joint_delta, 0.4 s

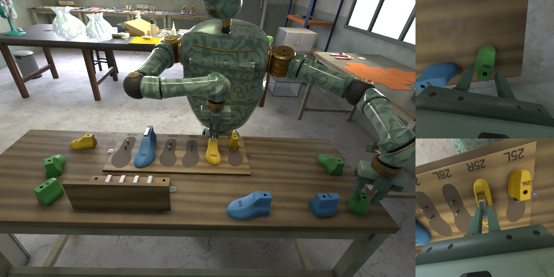R joints 93 9 -88 116 -139 116 53, 361 25 88, 0 0 -100, -25 97 0, 13. L joints 83 68 -71 71 116 -104 26, 531 545 63, 0 0 -100, 14 99 0, 46. Torso joints 209. Base. Camera 1104 154 590, -80 -17 -57, -23 97 5

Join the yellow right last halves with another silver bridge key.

R494500494498495493501487 L494497500495495509494500 B500500500
